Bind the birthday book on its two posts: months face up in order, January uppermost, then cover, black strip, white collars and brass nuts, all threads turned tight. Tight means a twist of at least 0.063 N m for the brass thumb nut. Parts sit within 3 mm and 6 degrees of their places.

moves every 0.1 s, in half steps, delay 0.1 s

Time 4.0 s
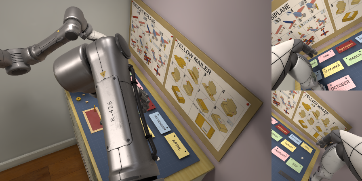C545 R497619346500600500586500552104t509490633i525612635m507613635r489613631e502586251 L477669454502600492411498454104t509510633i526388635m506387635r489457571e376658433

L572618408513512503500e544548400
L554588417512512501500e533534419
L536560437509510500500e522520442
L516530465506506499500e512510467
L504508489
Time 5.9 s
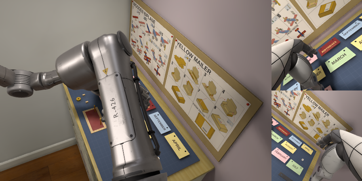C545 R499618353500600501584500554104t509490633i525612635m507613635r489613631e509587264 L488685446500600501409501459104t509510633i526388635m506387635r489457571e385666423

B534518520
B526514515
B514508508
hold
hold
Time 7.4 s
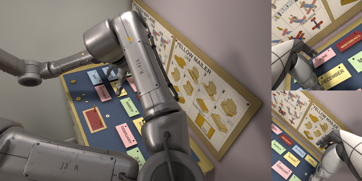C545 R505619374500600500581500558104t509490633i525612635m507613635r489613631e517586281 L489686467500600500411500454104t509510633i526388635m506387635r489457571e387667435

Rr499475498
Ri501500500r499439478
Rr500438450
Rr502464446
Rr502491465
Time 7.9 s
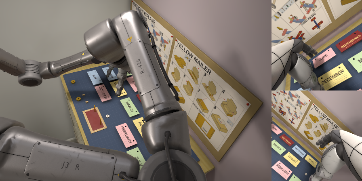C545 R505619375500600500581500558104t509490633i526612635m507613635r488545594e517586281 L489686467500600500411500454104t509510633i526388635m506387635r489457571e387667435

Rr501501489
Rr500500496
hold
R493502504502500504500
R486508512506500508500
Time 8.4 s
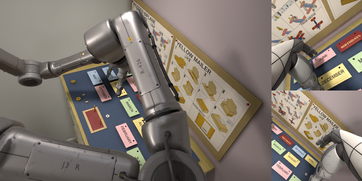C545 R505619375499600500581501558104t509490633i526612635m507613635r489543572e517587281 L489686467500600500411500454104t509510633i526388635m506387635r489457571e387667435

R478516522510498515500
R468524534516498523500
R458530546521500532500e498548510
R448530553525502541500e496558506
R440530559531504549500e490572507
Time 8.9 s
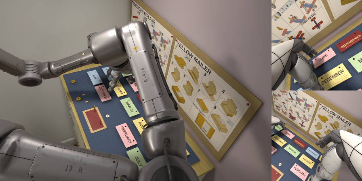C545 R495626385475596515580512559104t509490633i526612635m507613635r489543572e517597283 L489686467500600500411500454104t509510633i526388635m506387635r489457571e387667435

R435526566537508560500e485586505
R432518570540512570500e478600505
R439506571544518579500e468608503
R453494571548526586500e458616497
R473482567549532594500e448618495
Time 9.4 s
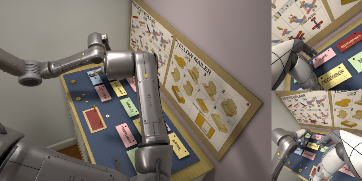C545 R477627407427542553568544558104t509490633i526612635m507613635r489543572e510622285 L489686467500600500411500454104t509510633i526388635m506387635r489457571e387667435

R499464561552538595500e442612496
R531446554554544589500e442600500
R558426545558546585500e445584507
R579410528565546584500e448574517
R598400504569544588500e446570525
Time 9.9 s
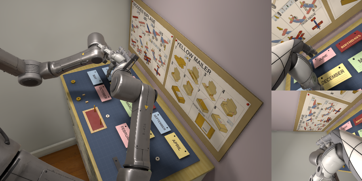C545 R488608419448462577549560563104t509490633i526612635m506613635r489543572e497645286 L489686467500600500411500454104t509510633i526388635m506387635r489457571e387667435

R619404478576542598500e441572534
R638424449583540602500e433570540
R648458416588540604500e429570542
R653496390594538603500e423568543
R648542367598540601500e418564546
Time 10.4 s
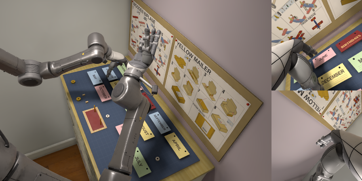C545 R529591402535410527527538589104t509490633i526612635m506613635r489543572e480662294 L489686467500600500411500455104t509510633i526388635m506387635r489457571e387667435

R644594349607540605500e407562556
R634652357614532615500e395558575
R608690403612514616500e396548591
R576700460609498609500
R546682511602494596500e443508587
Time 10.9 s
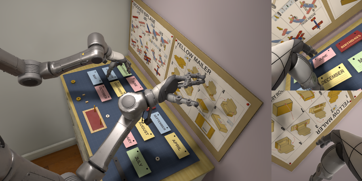C545 R564633371592495462536479591104t509490633i526612635m506613635r489543572e456675310 L488686467500600500411500454104t509510633i526388635m506387635r489457571e387667435

R522660547594498589500e479492573
R502636571581504585500e511482562
R485614581567508580500e531476549
R473596583555512578500e539472541
R462580575543514572500e540470536
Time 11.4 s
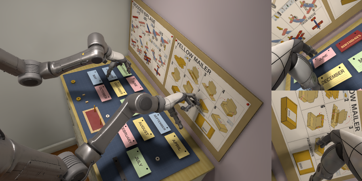C545 R562672390561578484566462564104t509490633i526612635m506613635r489543572e457672325 L489686467500600500411500454104t509510633i526388635m506387635r489457571e387667435

R455564567532514564500e537472533
R453552557524514557500e532474529
R454542546518514549500e528476524
R460532536513512543500e524478521
R464522527508508534500e521480519
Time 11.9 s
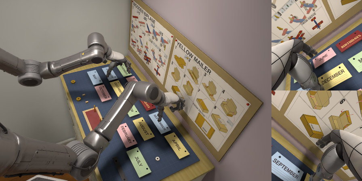C545 R549688405514599498587489548104t509490633i526612635m506613635r489543572e464666331 L488686467500600500411500454104t509510633i526388635m506387635r489457571e387667435

R471516519506506526500e518484513
R481508512504506516500e513488509
R489502505502504508500
hold
hold
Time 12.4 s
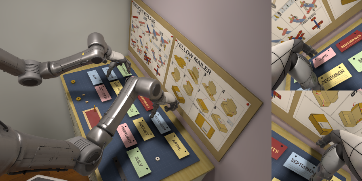C545 R544690409500600500590500545104t509490633i526612635m506613635r489543572e466664333 L488686467500600500411500454104t509510633i526388635m506387635r489457571e387667435

R499498498
hold
hold
R496496497
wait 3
R499508498t501504501i500497501m500498500e509498496 L499510498t501496501i500503501m500502500
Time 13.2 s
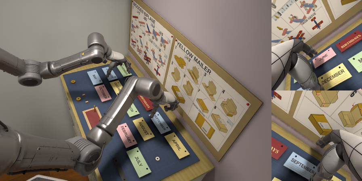C545 R544690408500600500590500545104t509490633i526612635m506613635r489543572e465664333 L488686467500600500411500454104t509510633i526388635m506387635r489457571e387667435

R499520498t501508501i500494501m500494500e513498487 L498524496t501492501i500507501m500506500
R498536496t502510500i500491500m500491500e521498476 L496546496t502490500i500510500m500509500
R499550498t502510500i500490500m500490500e526498467 L496562496t502490500i500510500m500510500
R498558496t502510500i500491499m500489500e531496464 L496572496t502490500i500509499m500511500e482508500
R499556498t501505500i500491500m500489500e529492470 L498568496t501495500i500509500m500511500e481502512
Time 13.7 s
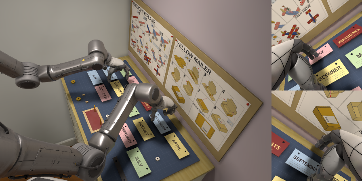C545 R544701408500600500590500544079t511504634i526599636m506600635r489543572e470664326 L488699466500600500411500455079t511496634i526402636m506400635r489457571e383669433

R499542498t501504500i500496500m500495500e523492479 L496552497t501496500i500504500m500505500e488500511
R499526498t500499500i499500500m501500500e515494490 L496534497t500501500m501500500
R497510499t500508500i500496500m500497500r500500499 L497516499t500492500i500504500m500503500r500500499
Rt500501500i500499500m500498500r501500500 Lt500499500i500501500m500502500r499500500
Rt500503500i500499500m500498500 L497498499500502500500t500497500i500501500m500502500r499500500
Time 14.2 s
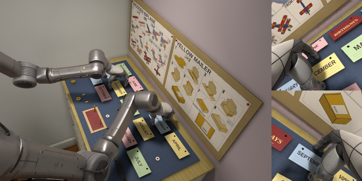C545 R544708409500600500590500545066t512511634i525592636m507593635r489543571e473664322 L488708466500600500411500455065t512489634i526408636m507407635r489457571e381669434

Rt500499500i500500499 Lt500501500r500500501
R499498498i500499500r499500500 L499496498
Rr499500500 L499498498
L501504497
L502512499
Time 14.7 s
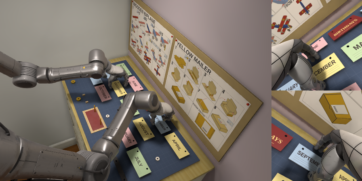C545 R544708408500600500590500545066t512510634i525592636m507593635r489543571e473664322 L488708466500600500411500455066t512490634i526408636m507407635r489457572e381669434

L502516499
L500516500
L497514499
L497508499
L499502498
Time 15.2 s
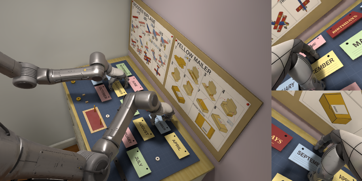C545 R544708408500600500590500545066t512510634i525592636m507593635r489543571e473664322 L488712466500600500411500455066t512490634i526408636m507407635r489457572e381670433

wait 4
Lt500499500i500501500m500502500
Lt501496500i500504500m500505500
Lm500505500
Lt500499500i500500499m500501500
Lt500497500i500501500m500502500r500500498
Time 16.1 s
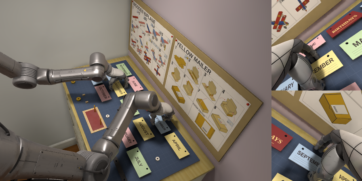C545 R544708408500600500590500545066t512510634i525592636m507593635r489543571e473664322 L489713466500600500411500455060t512487634i526411635m507412635r489457572e381670433

Lt500499500m500501500r500500499
Lt500498500i500502500
Lt500497500i500503500m500502500r500500499
Lt500499500i500501500m500501500r500500501
Lt500497500i500501500m500502500r500500499
L496496497r500499498
L496486496
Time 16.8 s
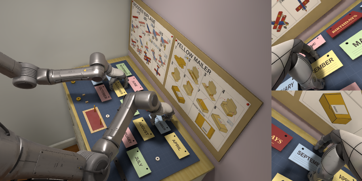C545 R544708408500600500590500545066t512510634i525592636m507593635r489543571e473664322 L489713466500600500411500455055t513485634i526413635m507413635r489457570e381670433

L493474490t500498500i500501500
L480462474
L467454456t500499500
L453454438r500501501
L444458425
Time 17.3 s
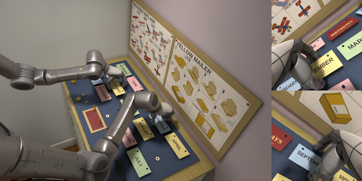C545 R544708408500600500590500545066t512510634i525592636m507593635r489543571e473664322 L484704460500600500411500455055t513485634i526413635m507414636r489456568e375673430

L438468417
L438476417498500501500
L442486424e457518472
L450494436e460510487
L465504453e470504497
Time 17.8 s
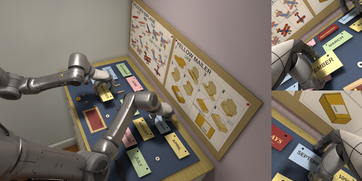C545 R544708408500600500590500545066t512510634i525592636m507593635r489543571e473664322 L469697439501600500411501455055t513485634i526413635m507414636r489457569e363678421

L478510471e482500505
L488508486e492500506
Lr500500501
hold
hold
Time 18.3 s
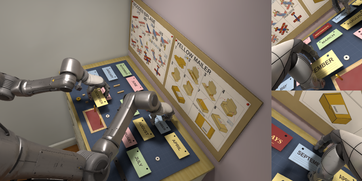C545 R544708409500600500589500545066t512510634i525592636m507593635r489543571e473663322 L465699434500600500411500455055t513485634i526413635m507414636r489457570e360679421

L497498486
L495498469
L493498445
L490498427498502501500e500504482
L487500417e499500494
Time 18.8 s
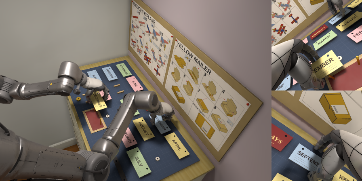C545 R544708408500600500590500545066t512510634i525592636m507593635r489543571e473663322 L464699421500600499410499456055t513485634i526413635m507414636r489457570e359680417

L489504420e502498504
L492506439e504498512
L494508461e503498510
L495508482
L496506493
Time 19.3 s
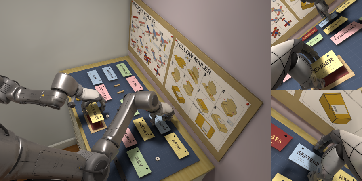C545 R544708408500600500590500545066t512510634i525592636m507593635r489543571e473663322 L462701410500600499410499456055t513485634i526413635m507414636r489457570e359680418

L497508499
L497510499
hold
hold
hold
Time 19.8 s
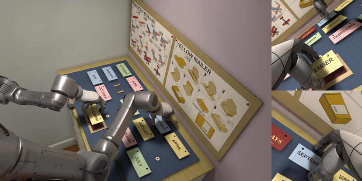C545 R544708408500600500590500545066t512510634i525592636m507593635r489543571e473663322 L462703410500600499410499456055t513485634i526413635m507414636r489457570e358680417

L500506500
L498514501
L497522499
L497526499
L499528498t500501500i500499500m500499500r500500501
L499528498i500499500
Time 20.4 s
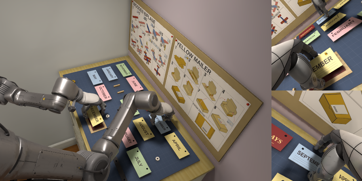C545 R544708408500600500590500545066t512510634i525592636m507593635r489543571e473663322 L462709410499600499410499456054t513484634i526414635m507415635r489457570e356680417

L497520499
L497510499
hold
hold
hold
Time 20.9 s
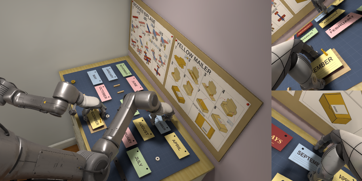C545 R544708408500600500590500545066t512510634i525592636m507593635r489543571e473663322 L462712410500600499410499456056t513485634i526413635m507414635r489457571e355680416

Lt500503500i500497500m500496500
Lt499505500i500495500m500494500
hold
hold
hold
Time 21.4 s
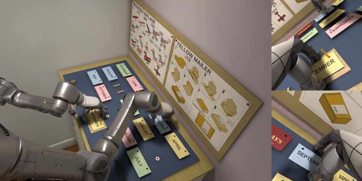C545 R544708408500600500590500545066t512510634i525592636m507593635r489543571e473663322 L462712410500600499410499456066t512490634i526408635m507408635r489457571e355680416

hold
L497492499
L498480501
L498462501
L499442498e523496511
L499440498
L500452500
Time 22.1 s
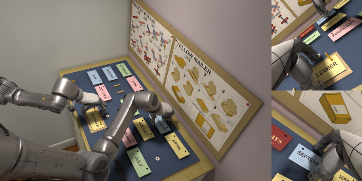C545 R544708408500600500590500545066t512510634i525592636m507593635r489543571e473663322 L462703410500600499410499456066t512490634i526408635m507408635r489457571e358680418

L494470496500500504500
L485484492496500511500
L479490490494498514500e515498504
L477490489494498514500e515494512
L480492492495500512500e512494514
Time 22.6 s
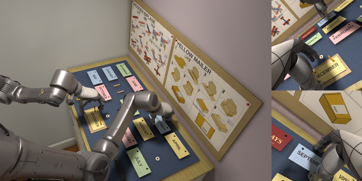C545 R544708408500600500590500545066t512510634i525592636m507593635r489543571e473663322 L459697409493600496411491455066t512490634i526408635m507408635r489457571e362679418

hold
hold
hold
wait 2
L499500498
hold
